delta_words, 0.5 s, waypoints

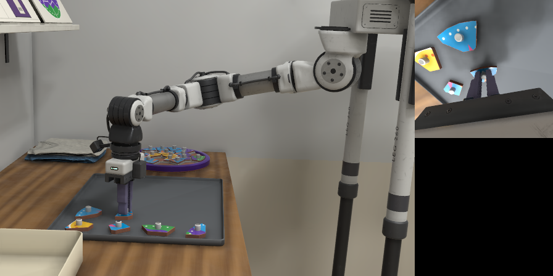R -173 418 1203, 0 100 0, 29 0 96, 12. Base. Camera 1184, 1 20 98, 100 -4 0

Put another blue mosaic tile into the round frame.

R left 1 up 33 away 17 close 12
